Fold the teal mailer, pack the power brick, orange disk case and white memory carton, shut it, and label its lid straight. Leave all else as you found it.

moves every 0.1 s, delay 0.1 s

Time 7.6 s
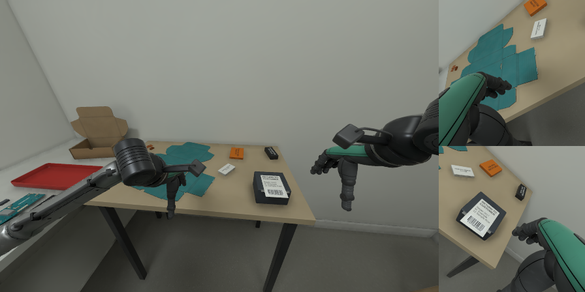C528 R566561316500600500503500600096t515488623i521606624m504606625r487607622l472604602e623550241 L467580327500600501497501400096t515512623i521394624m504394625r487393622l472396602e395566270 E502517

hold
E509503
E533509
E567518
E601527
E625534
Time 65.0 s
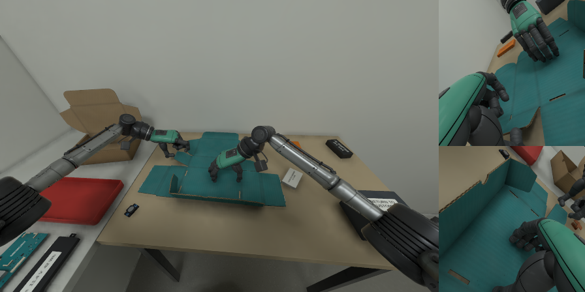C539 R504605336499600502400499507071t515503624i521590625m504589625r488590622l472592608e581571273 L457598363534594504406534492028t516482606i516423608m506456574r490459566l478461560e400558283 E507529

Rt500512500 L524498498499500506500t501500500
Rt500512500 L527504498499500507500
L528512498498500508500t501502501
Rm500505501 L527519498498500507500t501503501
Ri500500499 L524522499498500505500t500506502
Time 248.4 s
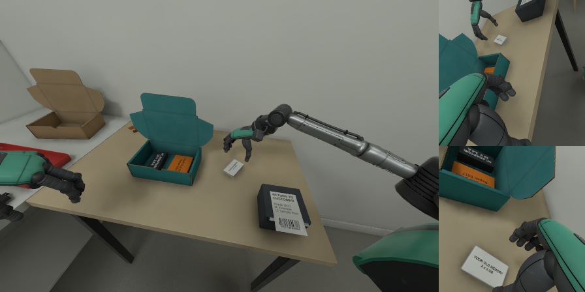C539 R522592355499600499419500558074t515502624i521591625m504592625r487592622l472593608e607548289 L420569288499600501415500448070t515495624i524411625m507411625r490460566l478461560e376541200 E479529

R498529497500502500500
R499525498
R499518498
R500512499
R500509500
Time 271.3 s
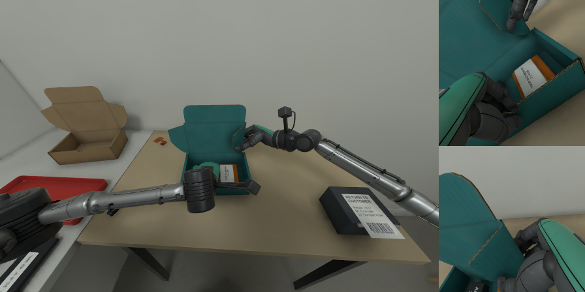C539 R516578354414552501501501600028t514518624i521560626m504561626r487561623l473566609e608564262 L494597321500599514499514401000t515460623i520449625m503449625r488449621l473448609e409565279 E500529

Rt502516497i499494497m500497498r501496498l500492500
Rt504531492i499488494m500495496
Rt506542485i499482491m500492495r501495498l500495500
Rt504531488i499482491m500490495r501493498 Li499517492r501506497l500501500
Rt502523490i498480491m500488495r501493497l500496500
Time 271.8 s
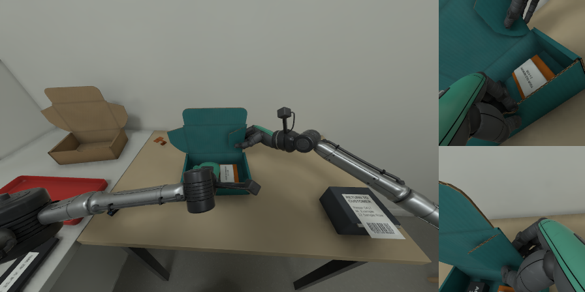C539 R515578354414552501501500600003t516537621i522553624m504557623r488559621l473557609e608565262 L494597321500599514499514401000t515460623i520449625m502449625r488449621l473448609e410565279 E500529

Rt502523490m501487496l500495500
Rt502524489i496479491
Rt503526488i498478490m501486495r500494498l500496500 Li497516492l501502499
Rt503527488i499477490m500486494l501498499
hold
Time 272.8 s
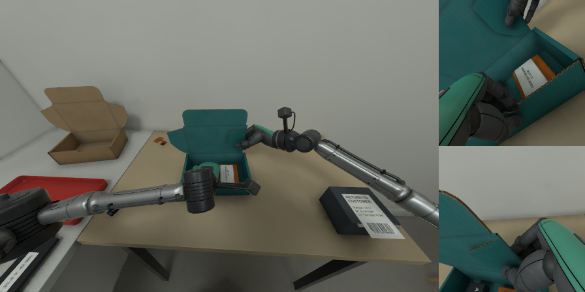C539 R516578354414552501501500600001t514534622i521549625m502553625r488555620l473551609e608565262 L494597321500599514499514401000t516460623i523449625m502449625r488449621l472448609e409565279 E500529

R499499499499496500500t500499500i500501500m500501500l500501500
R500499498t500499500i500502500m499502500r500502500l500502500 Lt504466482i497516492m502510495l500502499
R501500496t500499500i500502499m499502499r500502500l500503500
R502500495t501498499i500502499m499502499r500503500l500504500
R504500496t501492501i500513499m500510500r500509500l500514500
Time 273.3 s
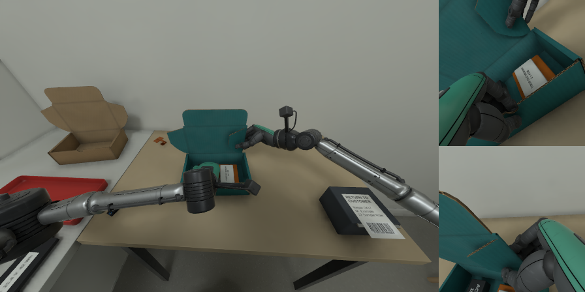C540 R516578353414552497497501600010t513531623i520555626m501557626r487559621l473553609e608564262 L494597321500599514499514401000t515460623i519448625m502449625r487449621l471448609e410565279 E500529

R505500496t502484501i500519499m501514499r500516500l500516500
R508500496t503478501i500524497m503521498r500522499l498520500
R510500496t503477500i501520498m503519497r501515500l500516500
R513500497t501488500i501508500m503511499r500505500l500512500
R516500498t499500500i500499502m501501501
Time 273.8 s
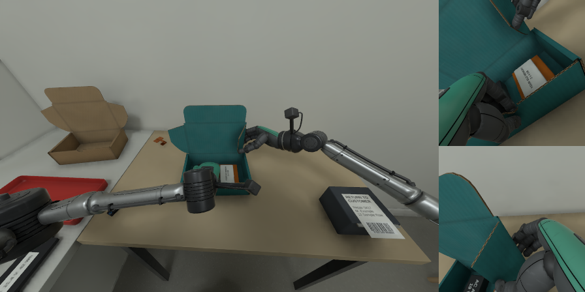C539 R519578351414552497497501600056t516509624i520580623m503580624r487582621l471576609e610563259 L494597321500599514498514401000t514460623i517448624m502449625r487449621l471448609e409565279 E500529

R519497499t499506501i500496502m500496502
R522492499t499506501
R523488500t500505500
R523487500t500505500
R517491500 Li502517492m503511494l501502500
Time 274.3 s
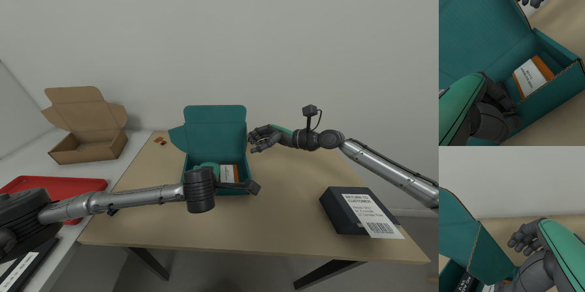C539 R529575350414552497497501600054t515510625i521580626m504580625r487581621l472581609e614561255 L494597321500599514498514401000t514460623i517448624m502449625r487449621l471448609e409565279 E500529

R508496500
hold
hold
Lt503466482i498515493l500503499
hold
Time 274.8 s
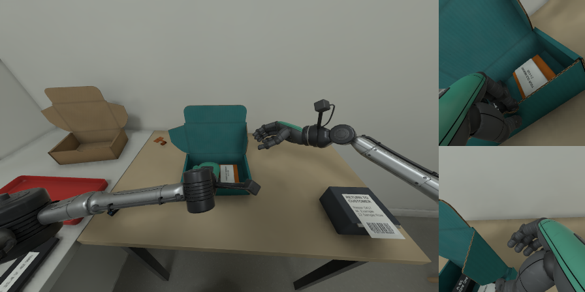C539 R534573350414552497497501600051t515514624i521580626m504580625r487580621l472581609e616559253 L494597321500599514499514401000t516460623i521449625m506449625r488449621l472448609e410565279 E500529

hold
R500501501
Li495513493m499510494l501503499
hold
hold
Rt500503500i500496500m500497500r500497500l500497500 L501500499500498500500t502475488i495511495m501507496r501504498l501502499
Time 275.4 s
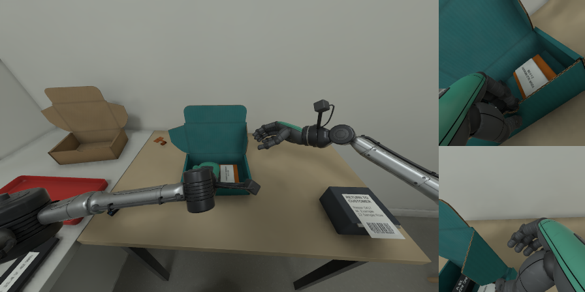C539 R534573350414552497497501600051t515514624i521580626m504580625r487580621l472581609e616559253 L494597321500599514499514401000t516461624i525449624m504449625r488449621l472449609e410565279 E500529

Rt500509500i500491500m500491500r500491500l500492500 L501497498500496500500t500492498i498503499m501502499r500501499l500501500
Rt500503500i500498500m500499500r500493500l500494500 L501495499t500501500i501500500m501500500r500499500l500499500
Rt501514498i500493499m500496499r500493500l500495500 L500492500t500502500i501499500m500499500r500499500l500498500
Rt500502500i500496500m500496500r500498500 L498482499i501498500m500498500r500498500l501499499
R500500498501500499500t500503500i500495500m500495500r500496500l500496500 L494471499500499499500t500501499i501498499m500497499r500497500l500497500
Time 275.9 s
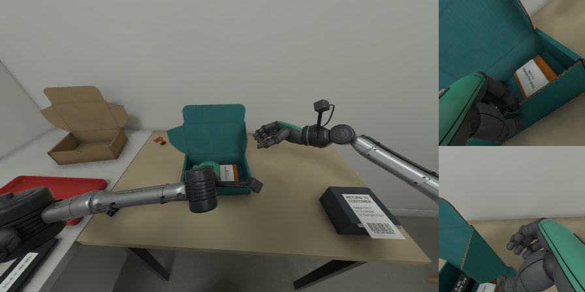C540 R534573350414552497497501600039t515521624i521574625m504575625r487573621l472575609e616559253 L494596320499599514502514401001t516464624i525447625m505448625r488448621l472447609e411565280 E500529

R502499491501500495500t499500500i500497500m500496500 L485463503500499497500t500505500i501493500m500492500r500491500l501495500e486484500
R505497483501501491500t500509498i500495499 L475461508499500493500t499512500i499488500m500487500r500489500l499485500e472481491
R506494474502501487500t502522494i500489497m500495498 L463468513498501488500t499516501i498483501m500487500r500485500l498482500
R505493468503501483500t500499500i500499500m500499500 L453478517498501484500t499517500i498482501m500486500r500483500l499480500
R500494468503501482500t500505499i500497499m500497499 L448485519498501482500t500517500i498481500m500484500r500482500l500484500
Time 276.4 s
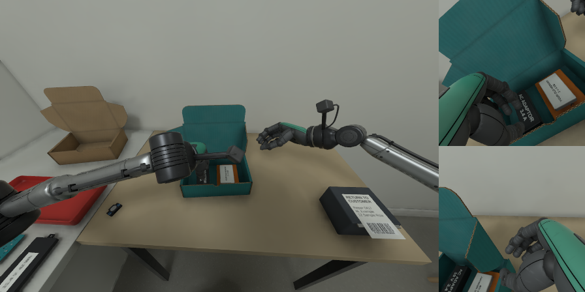C540 R536572344421561499498499600019t516532622i521564624m504568625r487569621l472571609e620554248 L484579323509599513503513401024t515474624i525435625m505435625r488436621l472434609e400558276 E500529

R495496472502501482500t499488503i500507502m500501501 L448487519498502481500t500515500i497484500m499483501r500486501l500483500
R487499476502501482500m500501501 L449487520498501481500i498489500m499486500r500488500l501488500
R480501480502501481500e494502516 L449487521499501481500
R472502485503500482500i500501500 L451487522499501481500
R466503488503500482500 L454488524498501481500
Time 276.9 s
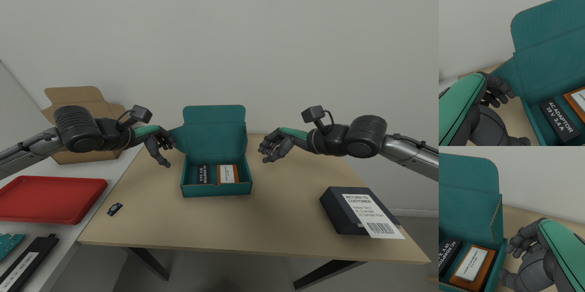C539 R532572330446584504500495600026t515526624i521568626m504568625r487569621l472571609e622548247 L459571334542591509504508400065t515493624i521413625m504414625r488414622l473411609e377548249 E500529

R464504489503501482500 L462491530498501481500
R463504489503501481500 L472495536499501481500e503505507
R463504489502501481500 L484499544499501481500
R463506488502501482500 L494501549498501481500
R463512489503501482500e451502540 L503504551498501482500
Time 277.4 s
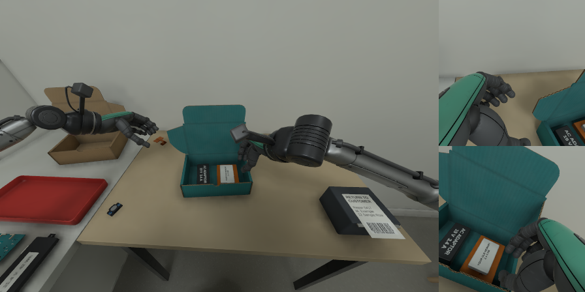C540 R515575324477597510498489599027t515526624i521568625m504568625r487569621l472571609e605556270 L442566351570571505503504400067t515494624i522413625m504413625r488412621l473412610e376548247 E500529

R465518490503501484500e451501533 L511506548499500484500
R474521492502501490500 L520507530499500490500
R486522496 L524507511
R495514498 L518503501
hold
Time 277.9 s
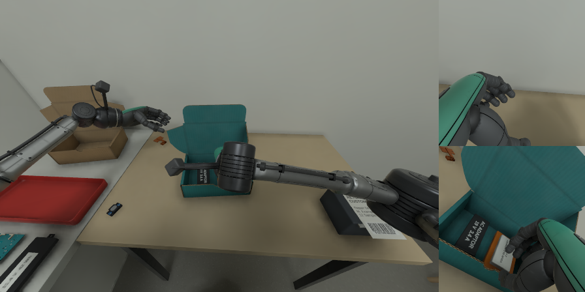C540 R501584320499599514498486599027t515526624i521568625m504568625r487569621l472571609e586559283 L448568370585553502502500400067t515494624i522413625m504413625r488412621l473412610e389559263 E500529

L501500499500500500500
hold
L500500500
R501500500
hold
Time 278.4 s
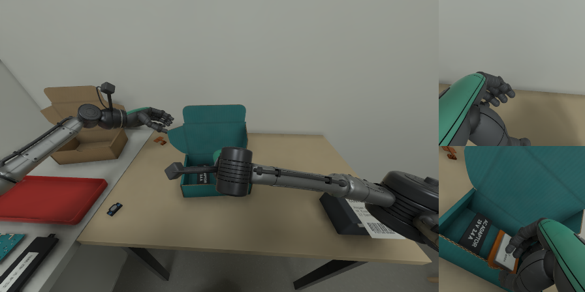C540 R501585320499599514498486599027t515526624i521568625m504568625r487569621l472571609e586559283 L450569370585553502502500400067t515494624i522413625m504413625r488412621l473412610e389559264 E500529

R500505499500499500500 L503503499
R500513499500498500500 L508509498500499500500
R501520499 L511513497
R502523499500498500500 L513514496500499500500
R501521499 L513514497500499500500
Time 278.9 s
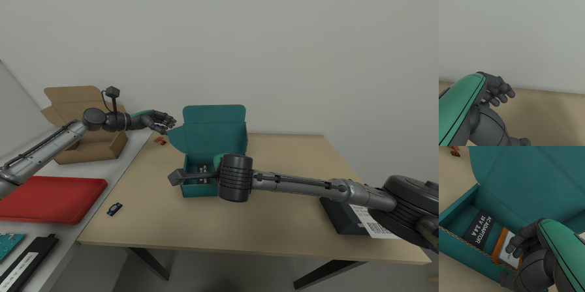C540 R501590319499599514496486599027t515526624i521568625m504568625r487569621l472571609e587561282 L453572369585553503503500400067t515494624i522413625m504413625r488412621l473412610e389560263 E500529

R500514499 L513514497500499500500
R500508499 L509510497500499500500
L504505498
R500500500
L500500500
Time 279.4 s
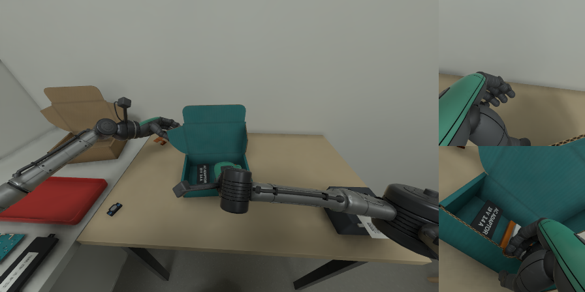C540 R501597319498599514494486599027t515526624i521568625m504568625r487569621l472571609e588564280 L458578368584553504505500400067t515494624i522413625m504413625r488412621l473412610e390562262 E500529

hold
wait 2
R500499499
Re500496502
R500499500
hold
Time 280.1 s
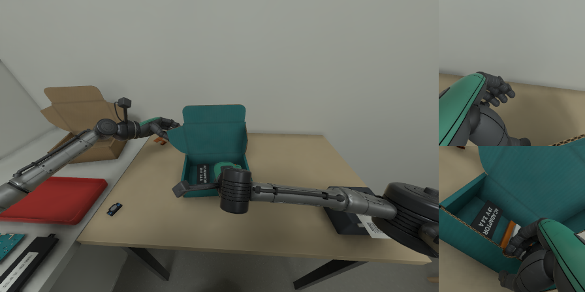C540 R501597319498599514495486599027t515526624i521568625m504568625r487569621l472571609e588563280 L458578368584553504505500400067t515494624i522413625m504413625r488412621l473412610e390562263 E500529

hold
Rt500504500i500496500m500495500r500496500l500495500 L501499499
L502499499
Ri500495500m500495500r500496500l501494500
Rt500503500i500495500m500495500r500496500l501494500
Rt500503500i500495500m500495500r500496500l500494500 L500500500
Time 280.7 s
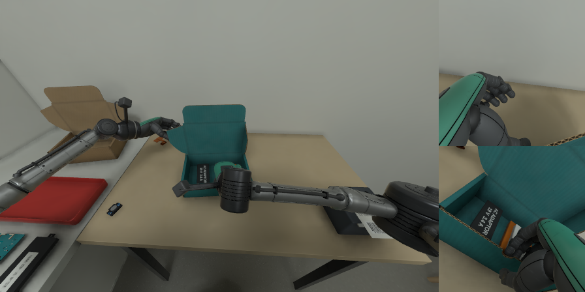C540 R501597319498599514495486599019t515529624i521564625m504563625r487565621l472566609e588563280 L458578368584553504505500400067t515494624i522413625m504413625r488412621l473412610e390562262 E500529

Ri500495500m500495500r500496500l500494500
Rt500503500i500495500m500495500r500495500l500494500
Rt500503500i500495500m500495500r500495500l500494500
Rt500503500i500495500m500494500r500495500l500495500
Rt500504501i500495500m500494500r500495500
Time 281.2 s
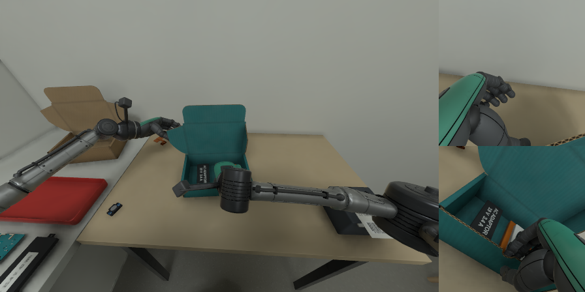C540 R501597319498599514495486599008t515533624i521556625m504556626r487558621l472556610e588563280 L458578368584553504505500400067t515494624i522413625m504413625r488412621l473412610e390562263 E500529

R500502499i500495500m500499500r500495500l501499499 L499500497
R500504499t499505500m500501499r500496500 L498499494
R500506499t499507499i500498499l500501500 L498499490
R500505499t500508498i499494498m500496499 L499499487
Rt503522491i499486494m500492497r501496499 L499500486e490493489
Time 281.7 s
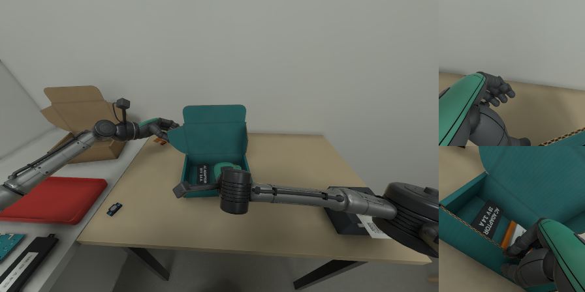C540 R501598319498599514494486599001t515537625i521552626m504554625r487553622l473554609e588563280 L458578366584553504505500400066t515494624i522413625m504413625r488412621l473412610e388562261 E500529

Rt505533482i498479490m501489495r501494497l500498499 L501500485
Rt506537479i497477488m501489494r501493497 L504500483
R500502500i497478489 L507500483
L510499484
Rl501499500 L513500486t501505500
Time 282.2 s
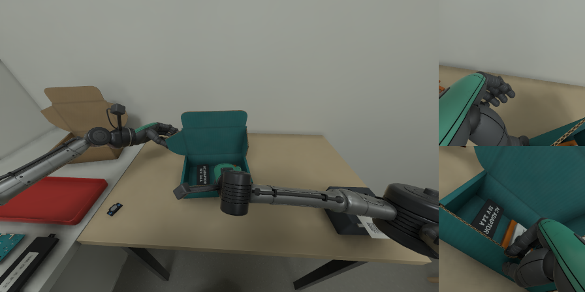C540 R501598319498599514494486599000t515539624i521550625m505551625r487552622l472554609e588564280 L459578358584554504505500400063t514490624i522413625m504413625r488412621l473412610e383559255 E500529

Ri498478489 L512500491t502506500
L508500496500500499500t503507500
L498498504500500498500t504507500
L489496510500500496500t504508500
L487489514500500493500t504507500
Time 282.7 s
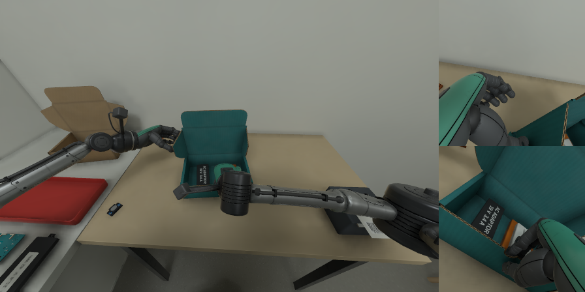C540 R501598319498599514494486599000t515539624i521551626m505551625r487552622l473554609e588564280 L462578355585553504505500400065t514492624i522413625m504413625r488412621l473412610e382559253 E500529

L490482513501500491500
L495478506501499491500
L500478497500499491500t501501500
L507485488500500492500t500499500
L512493484500500494500
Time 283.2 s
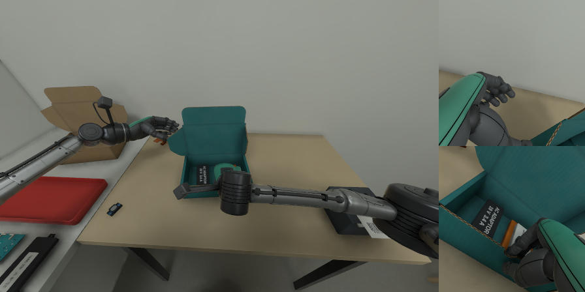C540 R501598319498599514494486599000t515539624i521551626m505551625r487552622l473554609e588564280 L458568358592540505505500400070t517498624i522413625m504413625r488412621l473412610e383561254 E500529

Rm500489494r502493497l500499500 L509499488500500497500t499499500
hold
Lt501500500
hold
L502500499t501498500i499503500m500503500r500503500l499500500
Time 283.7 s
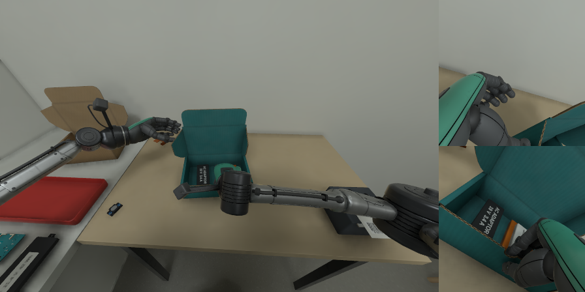C540 R501598319498599514494486599000t515539624i521551626m503551625r487552622l472554609e588564280 L461567354594535505505500400067t515494624i522413625m504413625r488412621l473412610e382561251 E500529

L508500492t501495500i499505500m500505500r500505500l499502500
L515501485i500505500r500505500l499502500
L518501488t501495500i500505500m500505500r500505500l499500499
L517501495t501496500i500505500m500505500r500505500l499498499
L517500501t501497500i500505500m500505500r500505500l499497498
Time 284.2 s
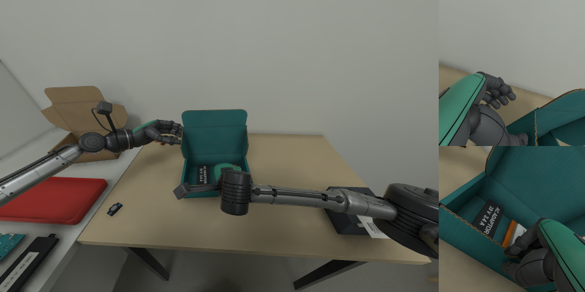C539 R501598319498599514494486599000t515539624i521551626m503551625r487552622l472554609e588564280 L467567350594535505505500400052t514486624i521419625m504419625r488419621l473417611e381559250 E500529

L516501504t501497500i500505500m500505500r500505500l499492498
Rt507536480l500498499 L514501505t501497500i500505500m500505500r500505500e504499510
L512500504t500496500i500505500m500505500r500505500e503498509
L510500504t500501500i500505500m500505500r500505500e504501507
L509500505i500505500m500505500r500505500
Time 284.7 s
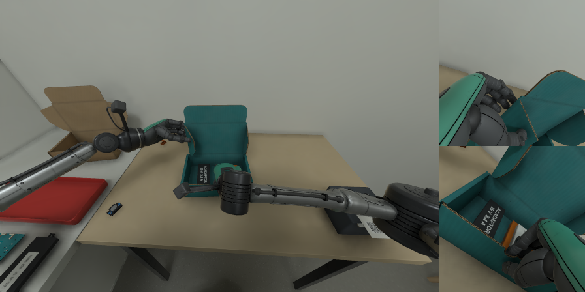C540 R501598319498599514494486599000t515540624i521551626m503551625r488551621l472553609e588564280 L474567351594534504505500400040t515481624i521427626m504426625r488426622l472410609e383559254 E500529

L506501505i500506500m500505500r500505500
L506501505i500506500m500505500r500505500
L504501504i500506500m500505500r500505500
L503501502i500506500m500505500r500505500
L504501499i500506500m500505500r500505500
